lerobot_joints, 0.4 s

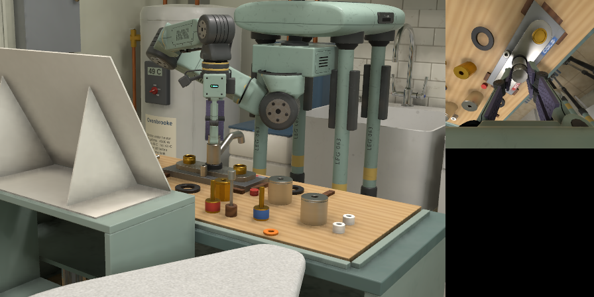R joints 64 114 -65 120 -56 98 120, 577 30 122, 0 0 -100, -82 -57 0, 28. Torso joints 572. Camera 1732 893 412, -79 -57 -22, -59 81 2
{"j1.pos": 63.9, "j2.pos": 114.1, "j3.pos": -64.7, "j4.pos": 120.4, "j5.pos": -56.4, "j6.pos": 97.6, "j7.pos": 119.6, "grip.pos": 23, "t1.pos": 572.3}

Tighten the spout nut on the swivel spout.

{"j1.pos": 63.8, "j2.pos": 112.7, "j3.pos": -64.2, "j4.pos": 120.6, "j5.pos": -57.0, "j6.pos": 98.3, "j7.pos": 130.9, "grip.pos": 15, "t1.pos": 573.5}
